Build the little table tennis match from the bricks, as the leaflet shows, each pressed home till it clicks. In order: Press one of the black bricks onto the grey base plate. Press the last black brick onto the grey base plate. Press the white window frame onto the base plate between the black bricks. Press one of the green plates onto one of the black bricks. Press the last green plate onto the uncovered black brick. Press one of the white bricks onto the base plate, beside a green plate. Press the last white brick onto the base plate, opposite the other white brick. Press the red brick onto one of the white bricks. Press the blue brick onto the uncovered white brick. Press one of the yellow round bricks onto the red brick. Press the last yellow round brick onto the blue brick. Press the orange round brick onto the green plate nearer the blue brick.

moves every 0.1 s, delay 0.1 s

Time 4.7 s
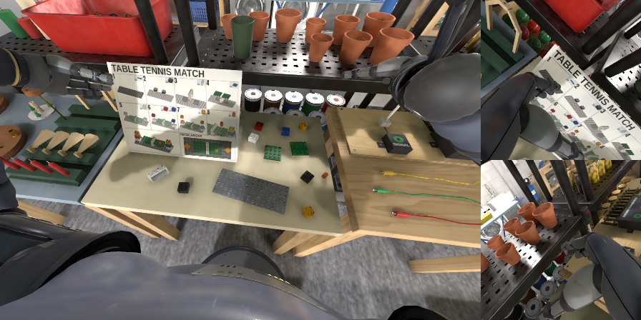C556 R571555345472550582595502531096t515488623i521606624m504606625r487607622l472604602e625567268 L418562349580549536556460428096t515512623i521394624m504394625r487393622l472396602e377594267

hold
R500498500 L500498500
R500493500e500494500 L500493500e500494500
R500487500e500487500 L500487500e500487500
R500481499e500481500 L500481499e500481500
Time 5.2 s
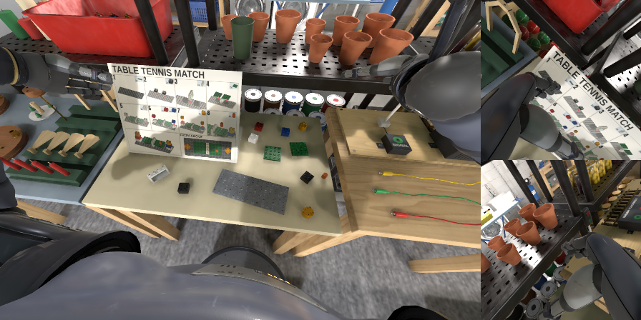C556 R571555345472550582595502531096t515488623i521606624m504606625r487607622l472604602e625568268 L418562349580548536556460428096t515512623i521394624m504394625r487393622l472396602e377594268

R500477499e500478501 L500477499e499477501
R500475500e499477501 L500474500e498475502
R500477500e500479501 L500477500e499477501
R500479500e500480500 L500480500e500480500
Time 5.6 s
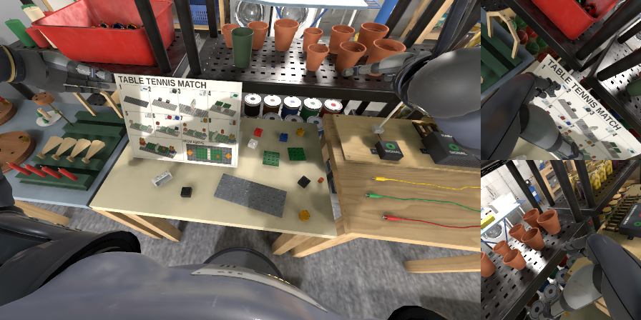C556 R571553345472550582595502531096t515488623i521606624m504606625r487607622l472604602e625567268 L418560349580549536557460428096t515512623i521394624m504394625r487393622l472396602e377594268

R500480500e500480500 L500480500e500480500
R500481500e500481500 L500481500e501481500
R500480500e500480500 L500480500e501480500
R500479500e500479499 L500480500e500480500
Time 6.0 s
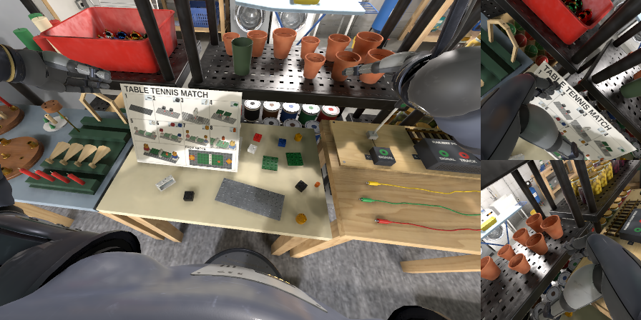C556 R571554345472550582595502531096t515488623i521606624m504606625r487607622l472604602e625567268 L418561349580548536556460428096t515512623i521394624m504394625r487393622l472396602e377594268

R500479500e500479500 L500479500e500479500
R500479500e500479500 L500478500e500479500
R500479500e500479500 L500478500e500478500
R500479499e500479500 L500479500e500479500
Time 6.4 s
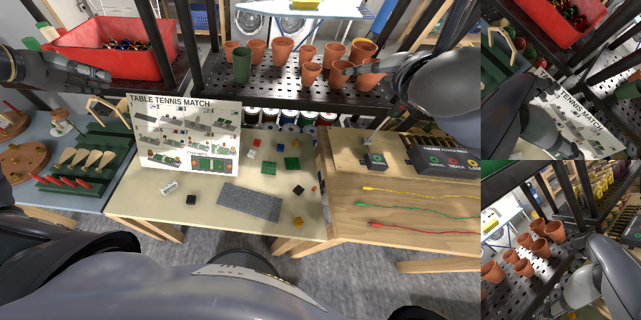C556 R571553345472550582595502531096t515488623i521606624m504606625r487607622l472604602e625567268 L418560349580548536556460428096t515512623i521394624m504394625r487393622l472396602e377594268

R500480499e500480499 L500480499e500480499
R501481500e501480499 L500481499e501481499
R501485500e501482498 L501485500e502484498
R500490500e501487498 L501490500e502489498
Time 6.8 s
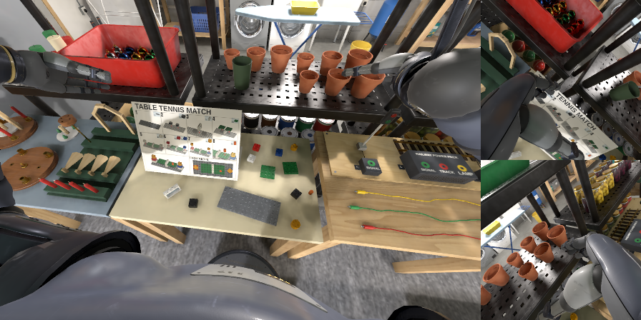C556 R571554345472550582595502531096t515488623i521606624m504606625r487607622l472604602e625567268 L418561349580548536556460428096t515512623i521394624m504394625r487393622l472396602e377594268

hold
hold
hold
hold
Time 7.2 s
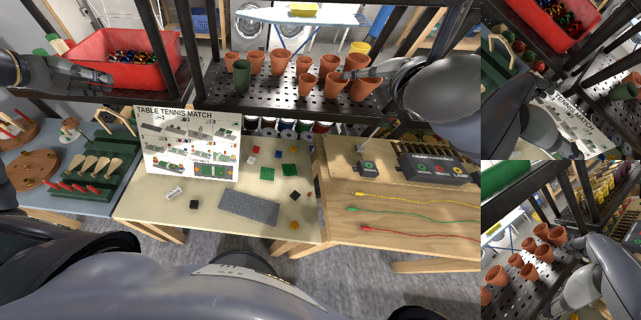C556 R571555345472550582595502531096t515488623i521606624m504606625r487607622l472604602e625567268 L418562349580549536556460428096t515512623i521394624m504394625r487393622l472396602e377594267

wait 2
Li499500500m500510500r500504501
Li497500500m500534493r500524499l501512505
Li495500500m501554471r501557481l505543504
Li495500500m502547457r502558455l507562480
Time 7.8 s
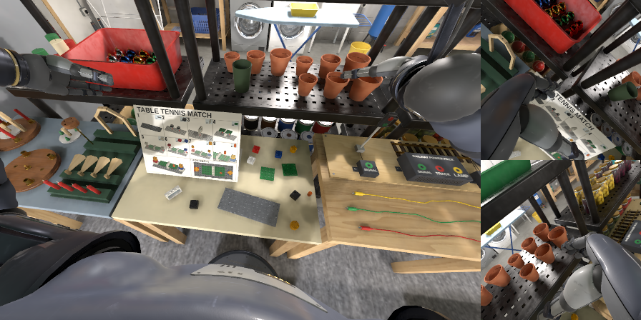C556 R571555345472550582595502531096t515488623i521606624m504606625r487607622l472604602e625567268 L418562349580549536556460428095t515512623i520394624m504409624r487402623l472399604e377594267

Lm502525463r503536451l505548456
Lm501507481r501510470l502519460
Lm500502493r501501490l501501477
Lm500500495l501500495
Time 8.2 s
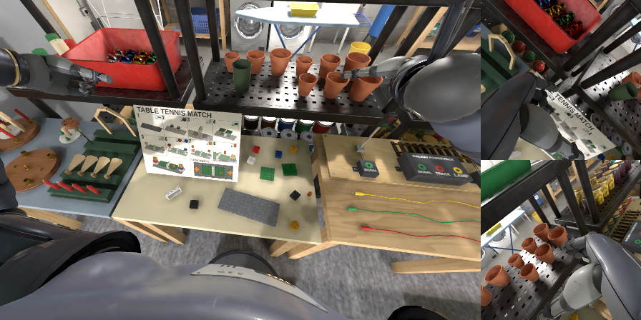C556 R571555345472550582595502531096t515488623i521606624m504606625r487607622l472604602e625567268 L418562349580549536556460428072t515512623i515395624m506456579r490461572l478462568e377594267

Lr500499495l500500496
Rm500497500 Lr500499496l500500498
Ri498500500m500480498r500487501l500497502 Ll500499498
Ri496500500m501453483r500460494l502476507 Lr500500499
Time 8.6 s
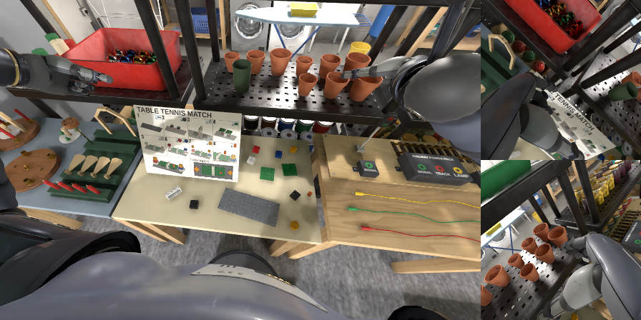C556 R571555345472550582595502531096t515488623i521606624m504606625r487607622l472604602e625567268 L418562349580549536556460428072t515512623i515395624m506456575r490460567l479461560e377594267

Ri495500500m502445459r502440468l506444494
Rm502463455r503451451l507440465
Ri498500500m501486469r503478455l504465454
Rl501493468
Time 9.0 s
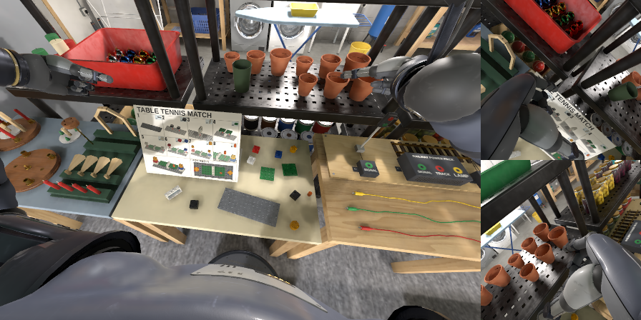C556 R571555345472550582595502531072t515488623i516604624m506546587r489544591l478546594e625567268 L418562349580549536556460428072t515512623i515395624m506456575r490460566l479461560e377594267

Rl500501487 L500500500
Rr500500497
R503504502t500506502i500494502l501500497 L501504499t500494502i500512502
R510514506499499499500t500512501i500489501 L504515497501502501500t500488502i500517502
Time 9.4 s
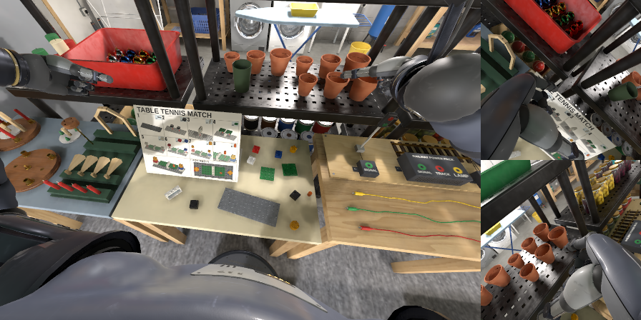C556 R571555345472550582595502531072t515488623i515605624m506543575r490540567l478539561e625567268 L418562349580549536556460428072t515512623i515395624m506456575r490460566l479461560e377594267

R517527509498497499500t500511501i500488501 L508527495502504502500t500489501i500515501
R521538511497495498500t500511500i500489500 L512539493503507504500t500489500i500504500
R520546511496494497500t500507500i500499500e512511470 L514546491504509505500t500491500i500504500
R511551506495494497500t500507500i500492500m500500499r500500499l500500499e509509475 L513548489504510506500t500499500
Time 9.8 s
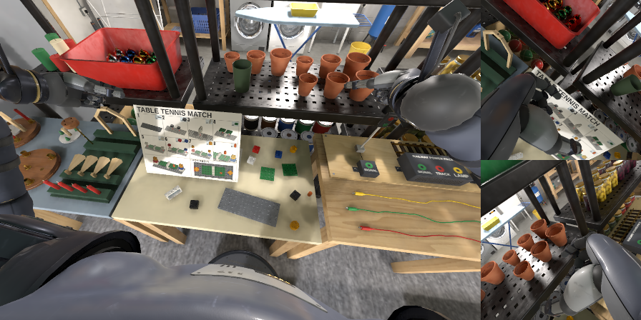C556 R577566348470553580594501534051t515501625i515591625m506543575r490540566l479539560e629571259 L421573347580550532553464424050t515499625i515412626m506456575r490460566l479461560e382603262

R501554500495493497500t500501500i500499500r499500500l499500500 L512548487504510506500t500491500i501515499m500500498r500500498l500500498
R493554495495493496500t500503500i500496500l499500500 L511547485505510505500t500498500i500501500m500501500r499500500l500500499
R489553492495494496500t500510500i500491500r500501500l500500499 L510547484505510505500r500500501l500500501
R486551490495494497500t499500500i500499500l501500500 L510546481504510506500t500501499m500500501r500500501l500500501
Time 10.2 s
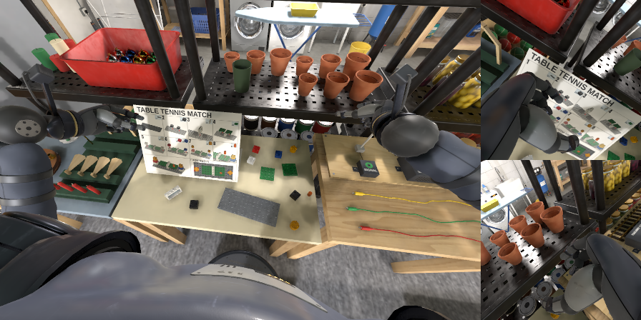C556 R579589349465560572590500544044t515506625i515587626m506543574r490540566l478539560e631576250 L426594341580555524544473414038t515491625i516421625m506456574r490460565l479461559e393616249

R484551488495493497500t500505500i500494500l501500500e497514493 L510546479504510506500
R484551486496493497500t500497500i500503500r500500501e497513492 L510545478504510506500
R485550483496494497500e497514491 L509545477504510506500
R486549480495494497500e497514490 L509545477505510506500
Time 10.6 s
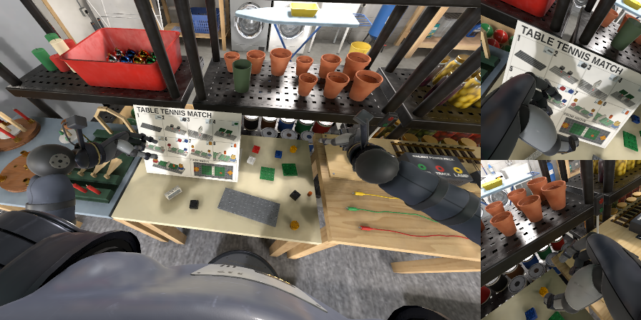C556 R572611344462566564585499552036t515511625i515581626m506543574r490541566l479539559e629583247 L430614332578560515532482407041t515492624i515415626m506456575r490460566l478461560e403621232

R487547477495494497500e497513489 L509544477505510506500
R487546473495493497500e498512487 L509544476504510506500
R488545470495493497500e498511486 L510544475504511506500
R490543468495494496500e498510486 L510544475504511505500
